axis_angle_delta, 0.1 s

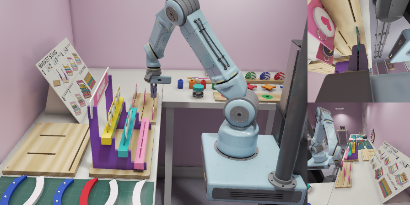R 392 -255 901, -1 26 -97, -100 -1 1, 1. Base. Camera 308 1057 1498, 6 -90 -44, -100 -6 0

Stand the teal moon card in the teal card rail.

position: 0.0 0.0 2.3; rotation: -0.84 -0.18 0.52 0.1; gripper: 0.0
base: 0.0 0.0 0.0
